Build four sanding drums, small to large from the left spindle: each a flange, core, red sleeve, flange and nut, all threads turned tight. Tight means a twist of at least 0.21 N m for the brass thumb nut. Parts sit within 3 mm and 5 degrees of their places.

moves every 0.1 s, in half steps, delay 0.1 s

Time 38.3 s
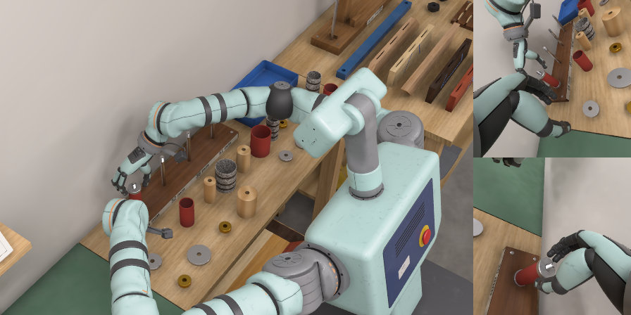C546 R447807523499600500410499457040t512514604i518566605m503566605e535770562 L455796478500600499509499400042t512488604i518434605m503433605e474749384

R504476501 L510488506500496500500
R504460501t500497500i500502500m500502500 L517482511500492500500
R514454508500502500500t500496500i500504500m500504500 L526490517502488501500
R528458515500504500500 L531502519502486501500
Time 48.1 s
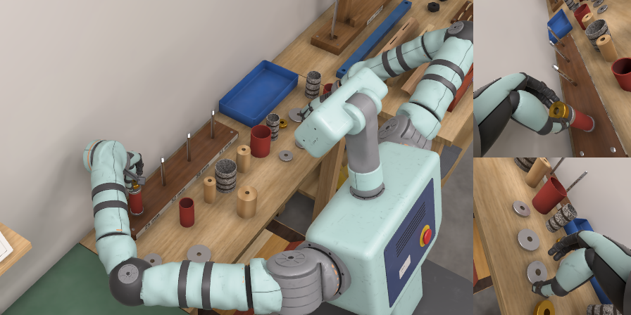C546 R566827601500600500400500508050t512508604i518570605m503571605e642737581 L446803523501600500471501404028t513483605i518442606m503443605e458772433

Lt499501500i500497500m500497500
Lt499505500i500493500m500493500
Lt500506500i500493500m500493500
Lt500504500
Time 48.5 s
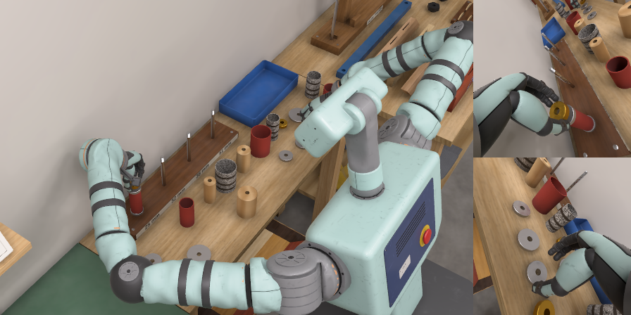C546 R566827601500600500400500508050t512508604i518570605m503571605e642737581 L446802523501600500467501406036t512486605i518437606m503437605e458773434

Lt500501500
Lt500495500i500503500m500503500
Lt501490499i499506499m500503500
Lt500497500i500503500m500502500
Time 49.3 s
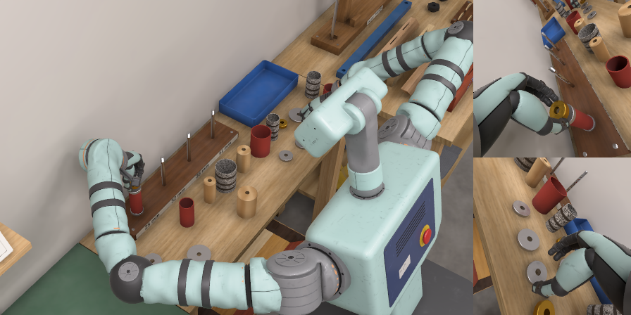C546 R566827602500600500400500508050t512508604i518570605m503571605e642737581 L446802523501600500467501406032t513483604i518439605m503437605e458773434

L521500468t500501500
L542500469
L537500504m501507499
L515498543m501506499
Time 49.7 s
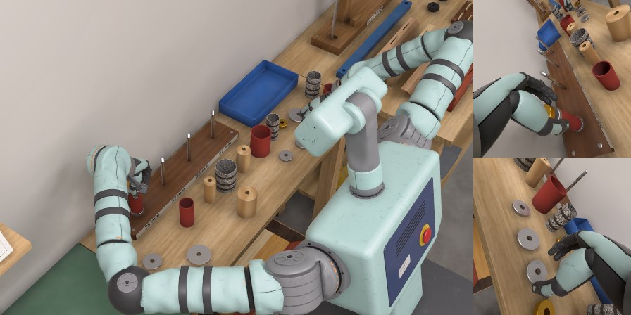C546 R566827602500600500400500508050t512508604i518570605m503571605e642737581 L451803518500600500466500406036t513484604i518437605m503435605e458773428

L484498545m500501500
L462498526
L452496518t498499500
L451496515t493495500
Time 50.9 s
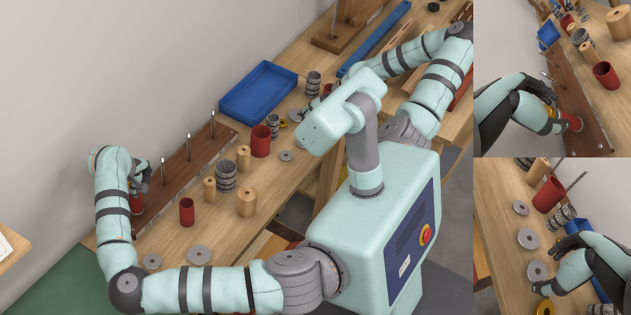C546 R566827602500600500400500508050t512508604i518570605m503571605e642736581 L452803518499600500467500406035t512484604i517437605m503435606e458773428

L484500545m500501500
L460500525
L452496518
L449498514t493496500
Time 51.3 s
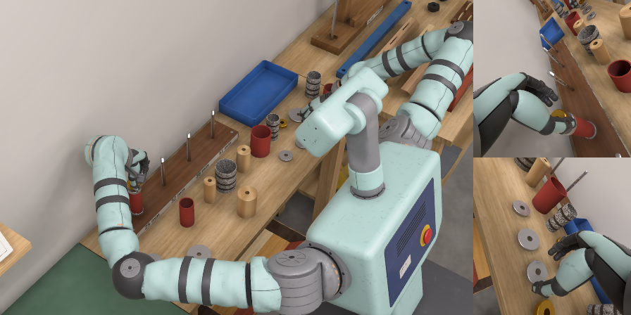C546 R566827601500600500400500508050t512508604i518570605m503571605e642737581 L447803526501600499467500406040t522490605i518438605m503438605e459773436

L457498489t492490500
L471498459t495492499
L509496454t498498500
L547494467
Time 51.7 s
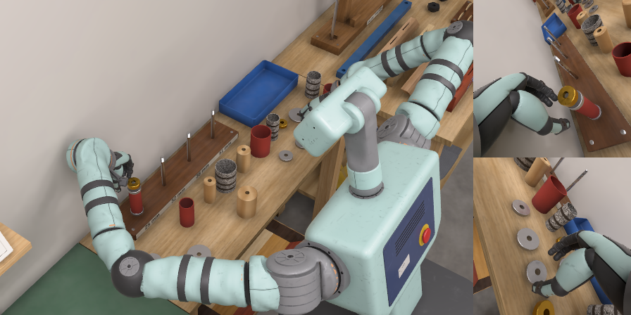C546 R566828602500600500400500508050t512508604i518570605m503571605e642737581 L440803523500600500466500406033t512483604i518438605m503438605e459773437

L563496471t501501500
L560498472i501508500
L541498505i501505500m502507499
L515498543i500501500m501505499
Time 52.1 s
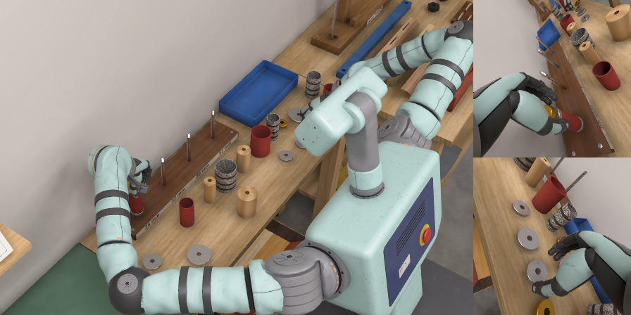C546 R566827602500600500400500508050t512508604i518570605m503571605e642736581 L452803519499600500467500406035t513484604i517437605m503435606e458774428

L484500545m500501500
L460500525i500499500
L452496518
L449498514t493497500
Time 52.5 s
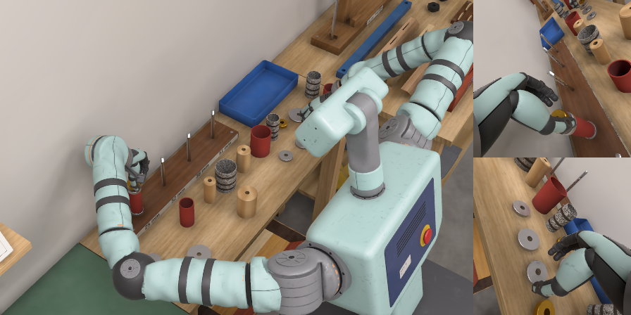C546 R566827601500600500400500508050t512508604i518570605m503571605e642737581 L447803526501600499467500406040t522490605i518438605m503438605e459774437

L457498489t490490500
L471498459t494492499
L509496454t498498500
L547494467
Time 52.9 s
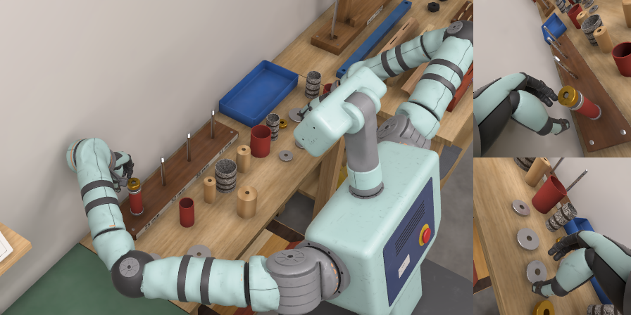C546 R566828602500600500400500508050t512508604i518570605m503571605e642737581 L440803523500600500466500406033t511483604i518437605m503437606e459774437

L562496473
L560498472t501501500i501508499
L541498505m501507499
L515498545m501506499
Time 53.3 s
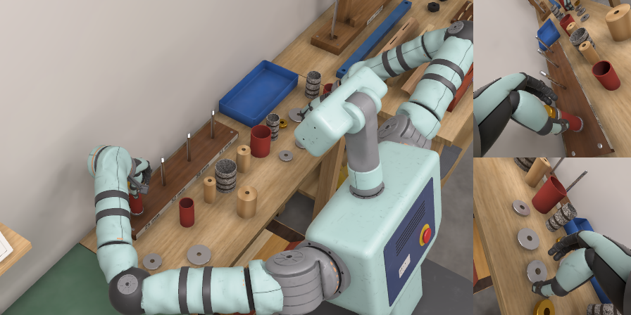C546 R566827602500600500400500508050t512508604i518570605m503571605e642736581 L452803519499600500467500406035t512484605i518437605m503435606e458774428

L485500544i500500501m500501499
L460498525
L452496518i500499500m500499500
L451498515
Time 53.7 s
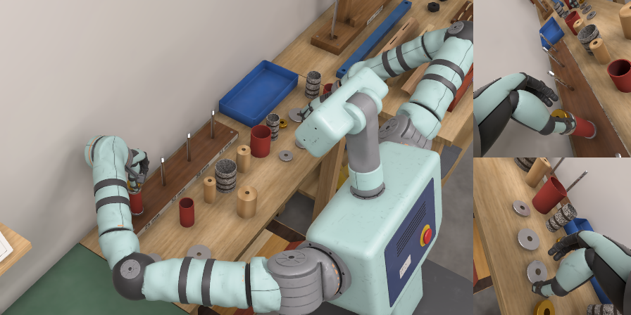C546 R566827601500600500400500508050t512508604i518570605m503571605e642737581 L447803526501600499467500406041t521491605i517438606m503438605e459774437

L457498489t492490499
L467496459t496492499
L481494460t499497500
Lt501500500
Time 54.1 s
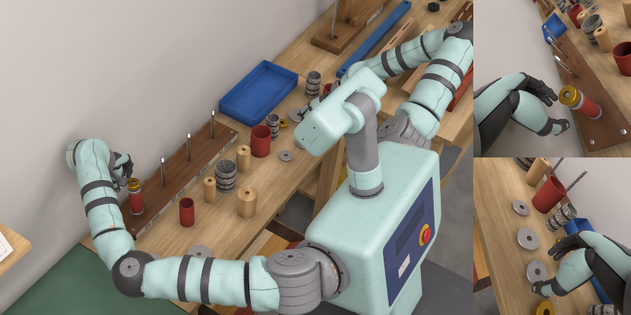C546 R566827602500600500400500508050t512508604i518570605m503571605e642737581 L438803523500600500466500406033t512483604i518437605m503437605e459774438

Lt501501500
hold
L505498498
L529498492
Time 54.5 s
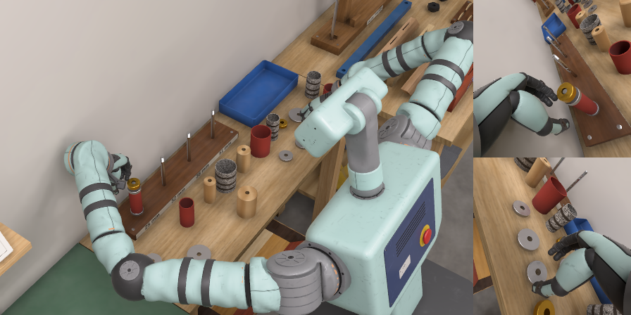C546 R566827602500600500400500508050t512508604i518570605m503571605e642737581 L438803522500600500466500406034t513484604i518437605m503437605e459774436

L553498485e497498469
L564498474i501502500
L561498470i501507500
L542498504i501505500
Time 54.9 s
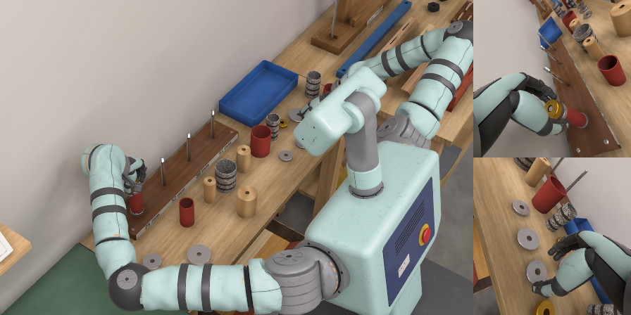C546 R566827602500600500400500508050t512508604i518570605m503571605e642736581 L451804519500600500466500406036t513484604i517436605m503434606e458774428

L515498543i500501500m501505499
L484500545m500501500
L460498525
L452496518
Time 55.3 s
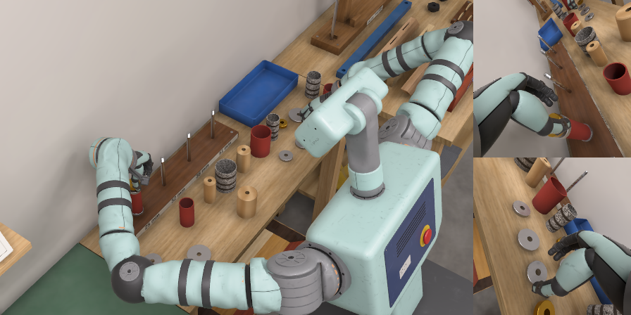C546 R566827602500600500400500508050t512508604i518570605m503571605e642737581 L450804526501600499466500406035t518486604i517438605m504438605e459774435

L449498514t493497500
L455498489t490490500
L471498459t494492500
L509496454t498497500
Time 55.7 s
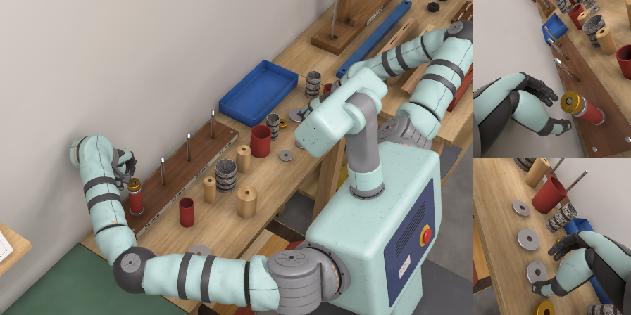C546 R566828602500600500400500508050t512508604i518570605m503571605e642737581 L440804525501600500466500406035t513485605i517437605m503437605e459773440

L547494467t501500500
L562496473
L560498472t501501500i501508500
L541498505i501505500m501507499
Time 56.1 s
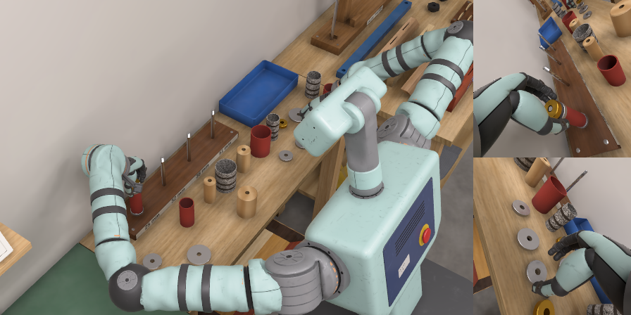C546 R566827602500600500400500508050t512508604i518570605m503571605e643736581 L449804519500600500467500406038t513484605i517435605m503431606e458774430

L515498543i501501500m501505499
L484498545m500501500
L460498525
L452498518
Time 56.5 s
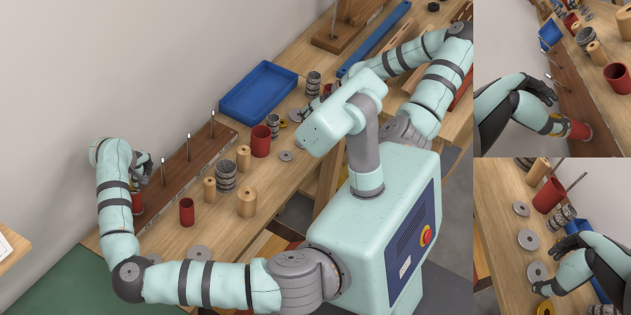C546 R566827602500600500400500508050t512508604i518570605m503571605e642737581 L450804526501600499466500406035t518486605i518438605m503438605e459774435

L451498515t493496500
L457498489t492490499
L471498459t494492499
L509496454t498498500
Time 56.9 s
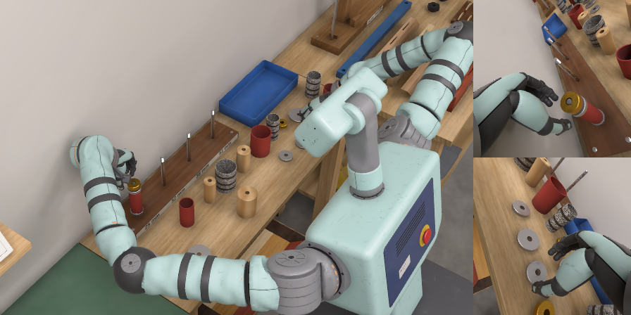C546 R566828602500600500400500508050t512508604i518570605m503571605e642737581 L440804525501600500466500406034t514484605i518438605m503438606e459774440

L547494467
L563496471
L560498472t501501500i501508500
L541498505
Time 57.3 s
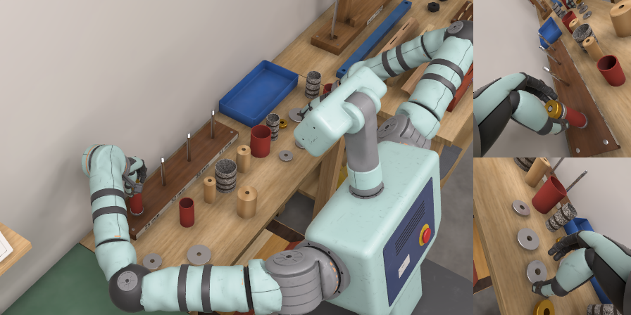C546 R566827602500600500400500508050t512508604i518570605m503571605e643736581 L449804519500600500467500406038t512483605i518436606m502431607e458774430

L515498545i500501500m501505499
L484500545
L460498525m500500499
L452496518
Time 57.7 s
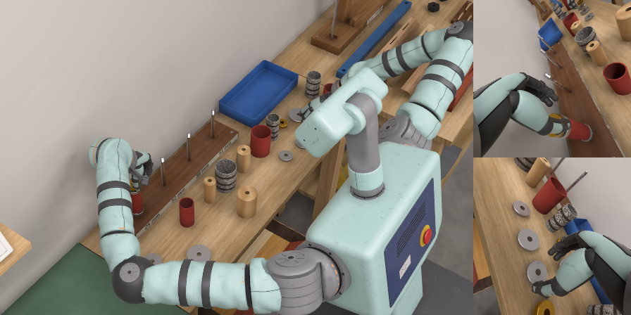C546 R566827602500600500400500508050t512508604i518570605m503571605e642737581 L450804526501600499466500406036t518486605i518438606m504438605e459775435

L451498515t493496500m500499500
L457498489t492490499
L471498459t494491499
L509496454t498497499
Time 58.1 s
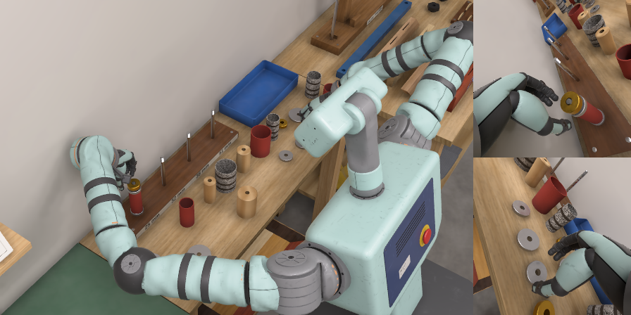C546 R566828602500600500400500508050t512508604i518570605m503571605e642737581 L440804525501600500466500406035t514485605i518438606m504437605e459774440

L546496466t499500500
L562496473t501501500e496498460
L560496472i501508499m500501500
L541498505t501501500i500505499m501507499
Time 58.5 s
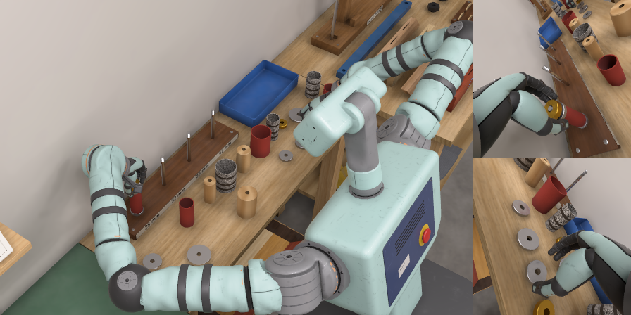C546 R566827602500600500400500508050t512508604i518570605m503571605e642736581 L449804519500600500467500406037t512483604i518436606m503431606e458774430

L515498545i500501500m500505499
L484498545m500501500
L462498526i500499500
L453496516
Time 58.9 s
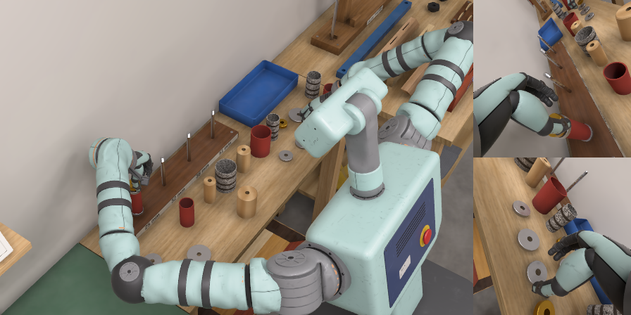C546 R566827602500600500400500508050t512508604i518570605m503571605e642737581 L450804526501600500466500406035t518486604i518438605m503438605e459774435

L449498514t493497500
L454500491t489490500
L470500460t492490499
L509496454t497497500
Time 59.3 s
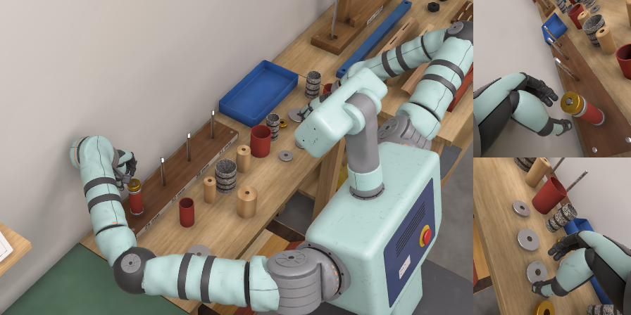C546 R566828602500600500400500508050t512508604i518570605m503571605e642737581 L440805525501600500466500406035t513485605i518438605m503438605e459774440

L547492467t501500500
L563496471t502502500
R503496497 L562498473i501507500
L543496504i501506500
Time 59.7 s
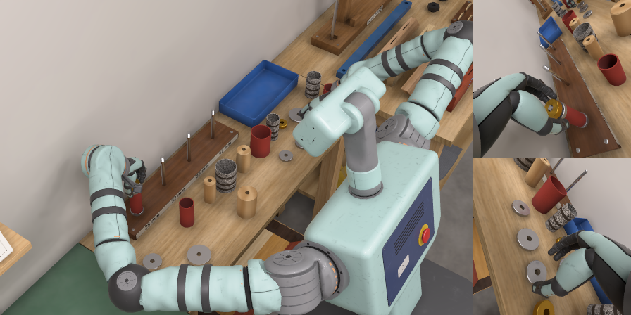C546 R566827602500600500400500508050t512508604i518570605m503571605e643736581 L449804519500600500467500406038t512484604i518435605m502431606e458774430

L515496543i500502500m501505499
L482500545m500501499
L460500525i500499500
L452496518
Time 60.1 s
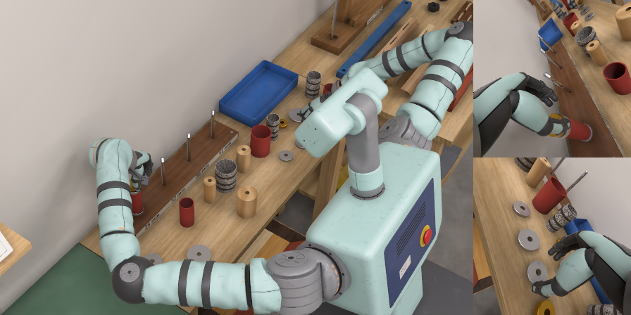C546 R566827601500600500400500508050t512508604i518570605m503571605e642737581 L450804526501600500466500406035t518485604i518438605m504438605e459775435

L449498514t493498500
L451500487t487494501m500500501
L461500463t490490500
L480496464t494496500
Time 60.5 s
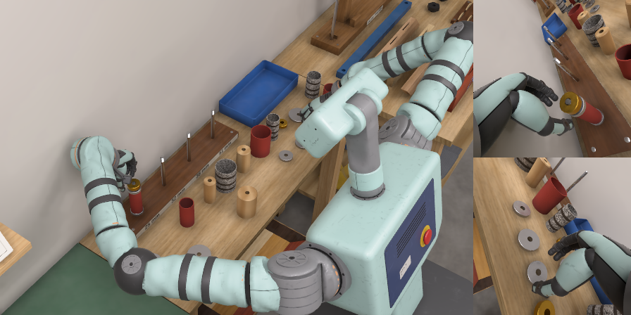C546 R566827602500600500400500508050t512508604i518570605m503571605e642737581 L440805525501600500467500406036t516486605i518438605m503437605e459774440

Lt497499500
Lt499500500
hold
L504498500t501502500i500498500m500498500
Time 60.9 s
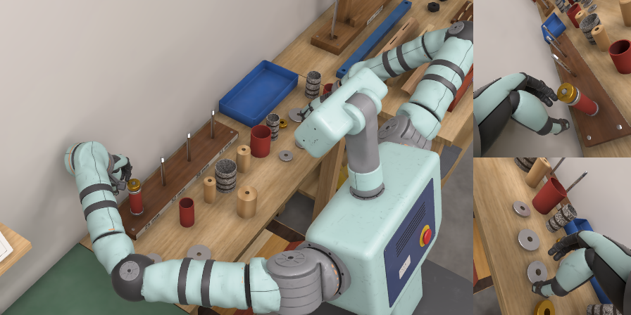C546 R566827601500600501400500508050t512508604i518570605m503571605e642736581 L439804522500600500466500406034t512484605i518438605m503437606e459774436

L531500504
L554500506500494500500
L540498503500458500500i500499500
L516498498500418500500
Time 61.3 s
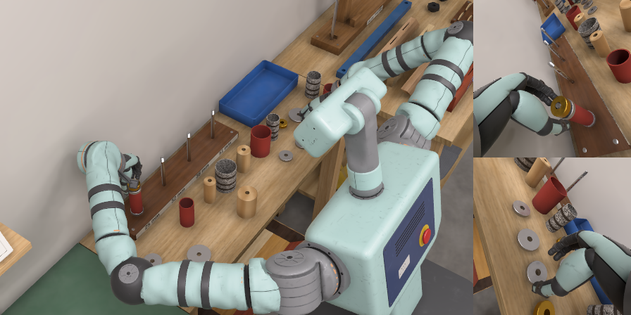C546 R566827601500600500400500508050t512508604i518570605m503571605e642737581 L445805523500600499472499404037t513485605i518436605m503436606e459775435

L504498495500400500500
L501496498503398499500
L500496500503398499500
L500496500502404501500t500496500i500503500m500504500
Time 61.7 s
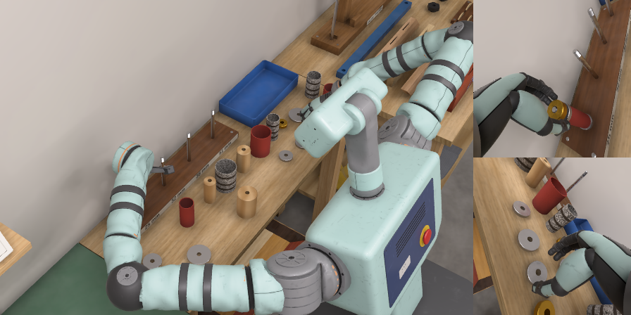C546 R566827601500600500400500508050t512508604i518570605m503571605e642737581 L446805523500600499544499410037t513485605i518435605m503436606e458769428

L501494498502442501500t500494500i500505500m500506500
Li500505500
L501498498500500500500t500495500i500505500m500506500
Lt500500499i500505500m500506500
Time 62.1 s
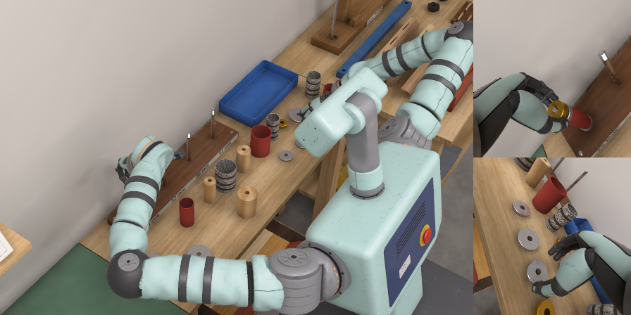C546 R566827601500600500400500508050t512508604i518570605m503571605e642737581 L446805523500600500572500431028t513481605i518440605m503441606e458765432

Li500505500m500501500
Lt501487497i500507498m500504498
Lt502474492i499513495m500507496
L501496496t504465487i499518493m501511496
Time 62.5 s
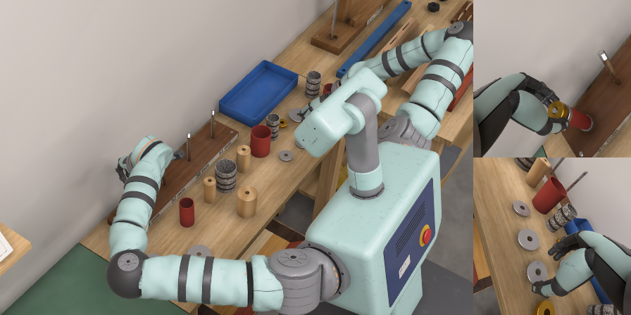C546 R566827602500600500400500508050t512508604i518570605m503571605e642737581 L446805523500600500572500430026t513481604i518443605m503443605e458765432

Lm501511496
L499496497500502500500t504468487i499519493
L499496497500516500500
L499496497500532500500
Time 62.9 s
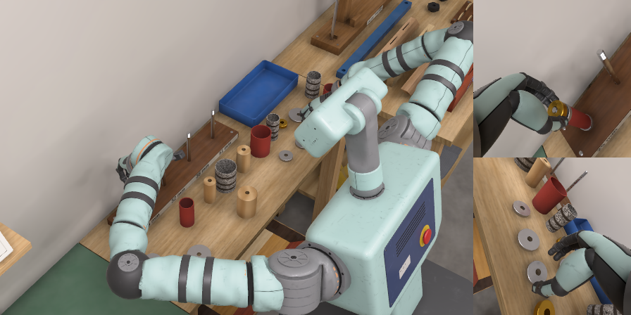C546 R566827601500600500400500508050t512508604i518570605m503571605e642737581 L446805523500600500570500429024t513479604i518443605m503443605e458765432

L501496498500538500500
L501496498500538500500
L503496499501538498500t498469487
L503496499503540499500
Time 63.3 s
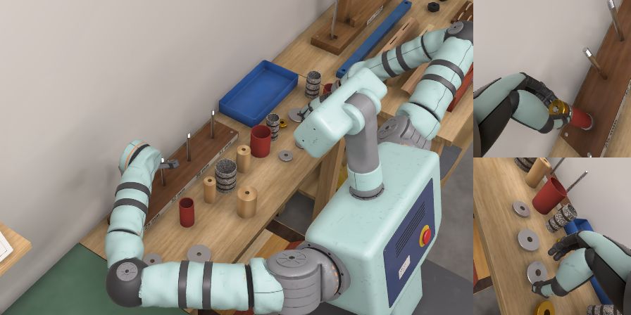C546 R566827601500600500400500508050t512508604i518570605m503571605e642737581 L446805523500600499548499412023t519479604i516442605m503445605e458767429

L503496499502540501500
L503496499500540500500t494469487m501509496
L504496500500540500500
L504496500500540500500
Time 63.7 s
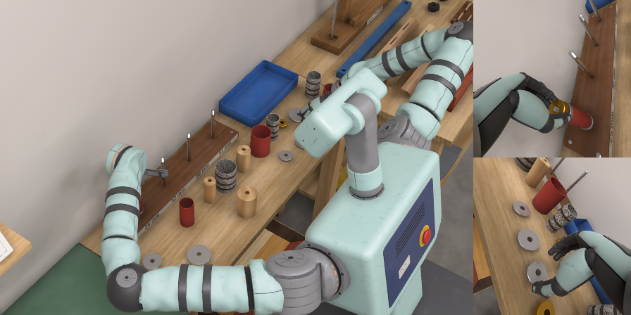C546 R566827601500600500400500508050t512508604i518570605m503571605e642737581 L446805523501600500520500402023t520479604i516442605m503445605e458770428

L504496500500540500500t492469487i501520493
L504496500500540500500
L504496500500540500500t489469487
L501496498500540500500
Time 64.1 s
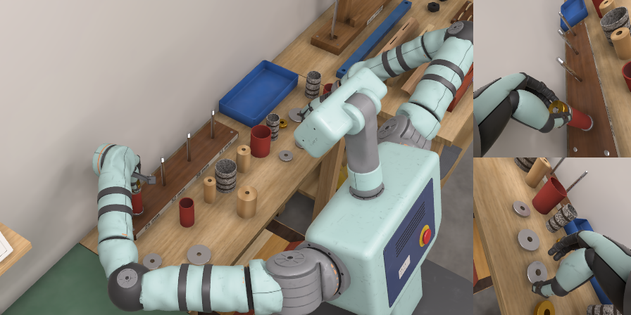C546 R566827601500600500400500508050t512508604i518570605m503571605e642737581 L446805523501600500492500400021t521478604i517444605m503445605e458772429

L499496497500542500500t488470487
L497496497499538502500t487470487i499516494
L496496499499524502500
Lt485471487m501511496
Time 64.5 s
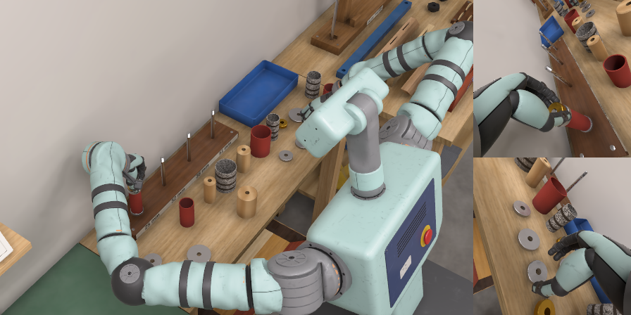C546 R567827601500600500400500508050t512508604i518570605m503571605e642737581 L447805523500600500464500407019t521476604i517446604m503444605e458774434

hold
hold
R501510498 Lt491485495i501508498m501506498
R500522500 L492494499t501500500i500501500m501500500
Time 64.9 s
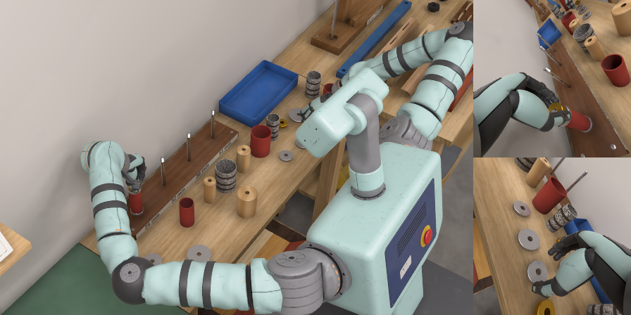C546 R566827601500600500400500508050t512508604i518570605m503571605e642737581 L447805523500600500464500407019t521476604i517445604m503444605e458774434

R498526499 Lt500501500i500499500m500499500
R499522497t501504500i500497500m500497500 L494494498t498502500i499499500m500498500
R501514496t501510500i500492500m500492500 L498480495t496502500i499498500m500497500
R503506497t501505500i500494500m500494500 L502466490500498500500t496499500i500501500m500499500
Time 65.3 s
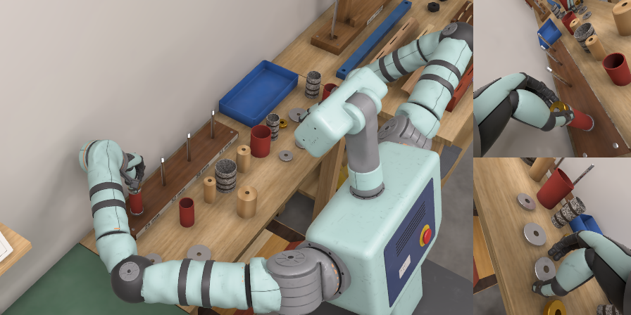C546 R566833602500600500400500508048t512509604i518569605m503569605e640739583 L446804523500600500463500407025t524480604i517442605m503443605e458774435

Rt501506500i500497500m501500500 L511462472500490500500t496505500i500496500m500495500
Rt501511499i500494500m501500500 L521462452500482500500t495511500i500489500m500490500
Rt501512499 L529468432498474499500t494512500i500488500m500489500
Rm500498500 L534474419498470499500t494508500i501492500
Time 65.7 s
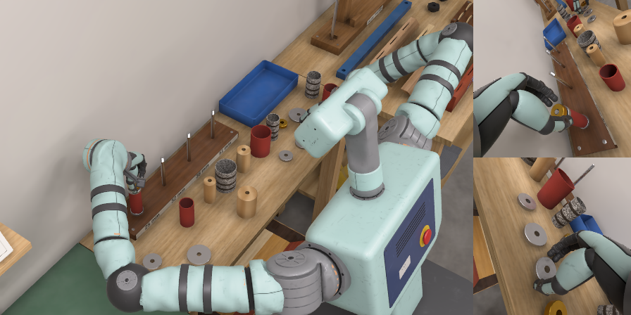C546 R566833601500600501400500508040t512514604i517567605m504566605e640740584 L449796516500600501473500404038t519486604i517436605m503435605e458770428

Rt501508499i500492499m499497500 L539478412501468498500
R504506500498500499500m500496499 L539482412501466498500t497501500
L537490418498468499500
R504502500500500500500 L532498431498474499500
